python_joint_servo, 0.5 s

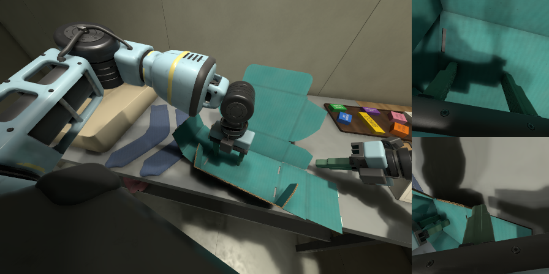R joints 119 50 -90 94 121 -53 28, 578 -150 838, 10 71 -69, 8 -70 -71, 0. L joints 140 29 -109 109 99 -76 78, 480 108 815, 1 0 -100, 3 -100 0, 69. Torso joints 289. Base. Head 30 47. Camera 216 40 1190, 59 34 -73, 50 -87 0
right.servo_j([2.080, 0.878, -1.568, 1.640, 2.110, -0.919, 0.496])
right.gripper.move(0.000)
left.servo_j([2.435, 0.511, -1.896, 1.895, 1.726, -1.318, 1.355])
left.gripper.move(0.069)
torso.move(0.289)
base.move(0.000, 0.000, 0.000)
head.move(0.518, 0.820)

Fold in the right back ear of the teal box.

right.servo_j([2.038, 0.833, -1.548, 1.667, 1.955, -0.746, 0.422])
left.servo_j([2.416, 0.503, -1.911, 1.890, 1.708, -1.303, 1.357])
left.gripper.move(0.070)
